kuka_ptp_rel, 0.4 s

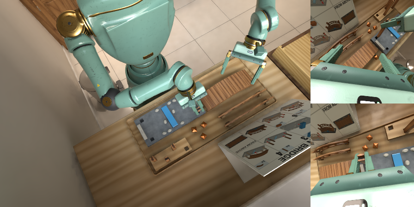R joints 73 5 -68 94 71 -113 -68, 547 60 133, 53 16 -83, 3 -98 -17, 16. L joints 82 70 -66 115 -107 72 -29, 512 250 203, 39 -48 -79, -78 -62 -1, 110. Torso joints 292. Base. Camera 715 -136 923, -34 6 -94, 45 89 -11

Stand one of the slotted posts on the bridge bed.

R: PTP_REL {A1 -0.82, A2 0.07, A3 -0.64, A4 -0.06, A5 -1.52, A6 1.27, A7 -0.33}
R: GRIP(0.4)
